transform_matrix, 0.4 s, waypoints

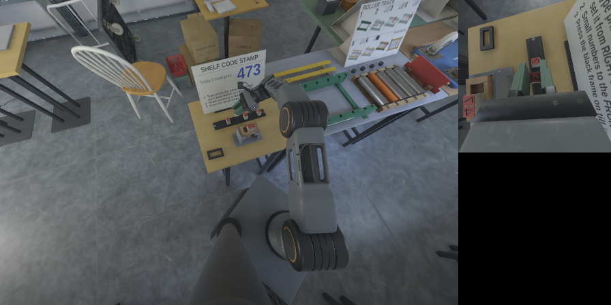R 384 474 896, -66 45 -59, 57 82 -1, 21. Base. Camera -15 202 1525, 29 23 -93, 62 -78 0
matrix: -0.484 0.570 -0.664 0.384 0.345 0.822 0.453 0.474 0.804 -0.010 -0.594 0.896; gripper: 0.021
base: 0.000 0.000 0.000

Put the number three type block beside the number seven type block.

matrix: -0.257 0.872 -0.416 0.380 0.595 0.482 0.643 0.469 0.762 -0.083 -0.643 0.943; gripper: 0.012
